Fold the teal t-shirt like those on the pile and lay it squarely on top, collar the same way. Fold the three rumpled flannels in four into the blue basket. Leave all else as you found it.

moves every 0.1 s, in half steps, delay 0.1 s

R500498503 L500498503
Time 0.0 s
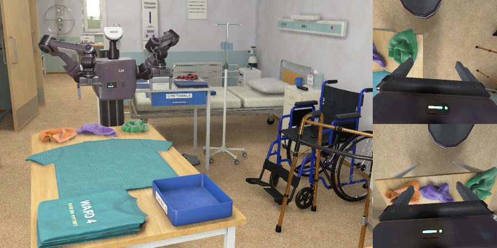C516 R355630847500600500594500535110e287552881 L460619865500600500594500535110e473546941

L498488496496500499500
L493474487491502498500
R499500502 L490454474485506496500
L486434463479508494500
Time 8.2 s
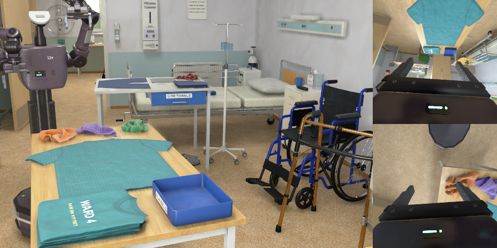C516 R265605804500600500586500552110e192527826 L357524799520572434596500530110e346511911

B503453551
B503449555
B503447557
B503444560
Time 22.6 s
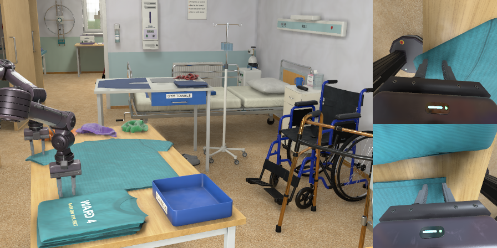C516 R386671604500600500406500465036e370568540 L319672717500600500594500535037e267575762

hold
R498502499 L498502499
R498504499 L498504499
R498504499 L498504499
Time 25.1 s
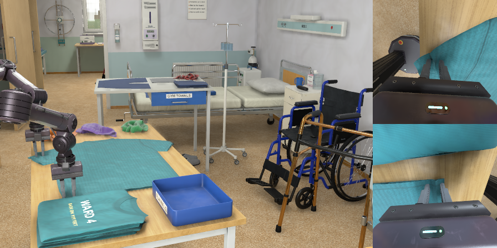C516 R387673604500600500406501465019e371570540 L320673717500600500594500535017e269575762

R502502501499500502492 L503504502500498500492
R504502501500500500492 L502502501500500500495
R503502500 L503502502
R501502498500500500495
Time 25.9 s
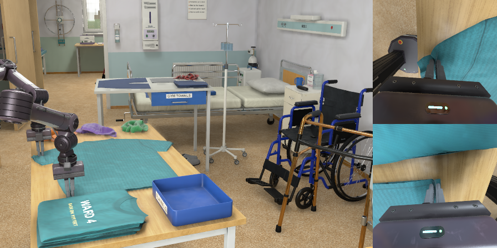C516 R388673605500600500406500465004e371570541 L321673718500600500594500535004e270575762

hold
hold
R500496500 L502492501
R503492500 L506480502
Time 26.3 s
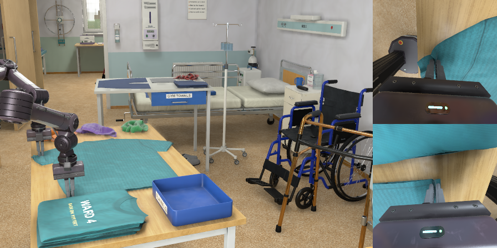C516 R388673605500600500406500465004e371570541 L322673718499600500594501535004e271574761

R504486501 L512464504
R504480501 L516452505
R506476502 L519450508
R509478502 L522452507
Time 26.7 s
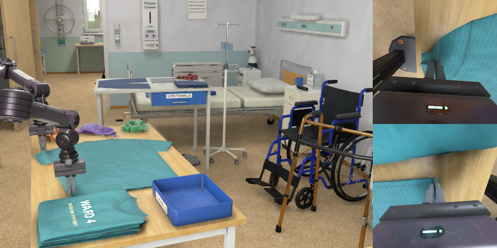C516 R390670606500600500406500465004e371569541 L325665719499600500594501535004e270573761

R510480503 L527454508
R510480503 L530456511
R510480503 L531458512e521476496
R512482504 L533460513e522468494
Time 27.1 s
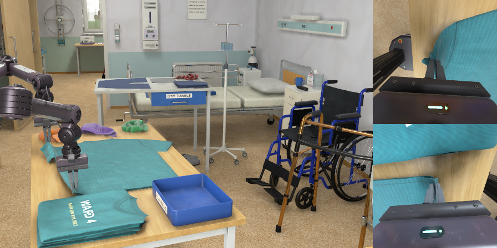C516 R392665606500600500406500465004e371568541 L331655721499600500594501535004e272569761

R513484505498500503500 L536462513e526468493
R515484504498500506500 L537464514e523468493
R515484504497500508500 L539468515e525466491
R513486505497500508500 L542470515e527470491
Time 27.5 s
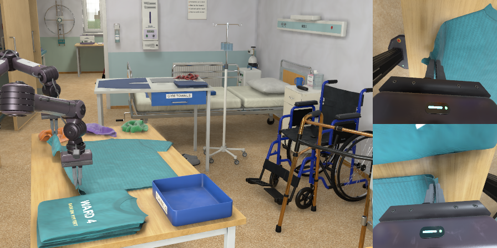C516 R396662607497600499406497465004e372566544 L340647725499600500594501535004e277562759

R515486507497500508500 L543474516501500498500e531476489
R518488506497500508500 L543478516e534474486
R518488506498500506500 L546480516e536470483
R518490506498500506500 L548482517e539474482
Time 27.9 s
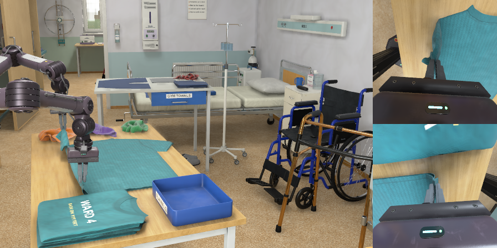C516 R400659609491600497407491465004e375564549 L350642728500600500594500535004e283556757

R518492506497500508500 L548488517e541484484
R518496506498500509500e514488541 L548494517e541490484
R518498506498500509500e512486543 L549500518e544494483
R518498506497500508500e512490543 L548502517e545498482
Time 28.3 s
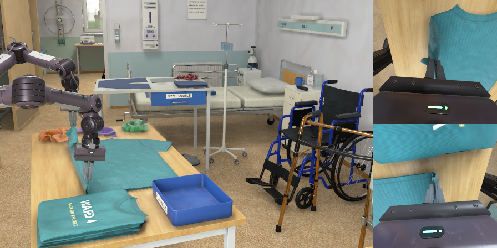C516 R404658611485599495407485466004e377562555 L361640732500600500594500535004e291552753

R519498505497500508500e512496543 L546504519e545500482
R519498505497500508500 L546506519e546502480
R516502505497500508500 L548510517e547506479
R515504507497500508500 L546516516e548510477
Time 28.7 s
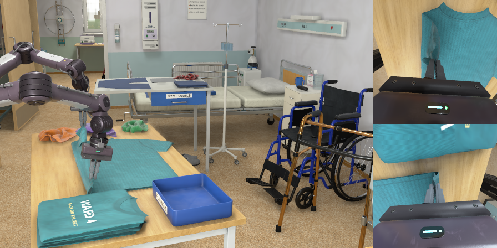C516 R409658612479598492408478466004e379561563 L372641737500600500594500535004e300552750

R516506505497500508500 L543522516
R515508504497500508500e509506553 L542526515
R513508505497500508500e507504556 L539528515
R513508505497500508500e506508558 L537530514
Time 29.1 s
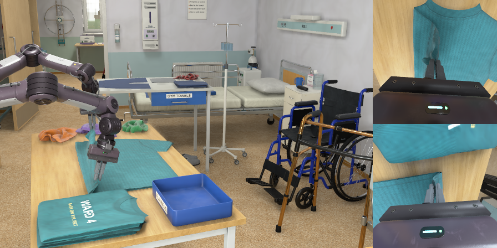C516 R413660614473596490410472467004e381562572 L382647740499600500594500535004e309554745

R512512504497500508500 L533536513
R512514504497500508500 L531538512
R509514502498500509500 L528540509
R507516501498500509500 L527542508
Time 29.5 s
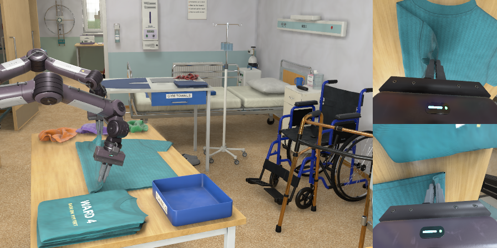C516 R416663615468594488412465468004e382564583 L390655743499600500594500535004e318559741

R507516501497500508500 L522546507
R504516501497500508500 L518544506e532550479
R502512501498500506500 L512536504
R499508502498500503500 L506526502
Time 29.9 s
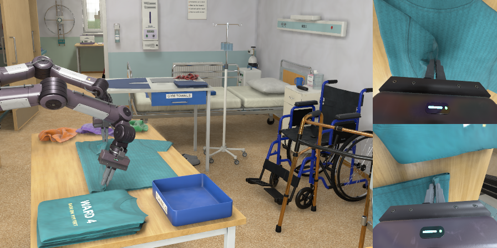C516 R419667616462591486414459468004e382571594 L395665745500600500594500535004e324568736

R496504499 L500512500
L497502498
hold
hold
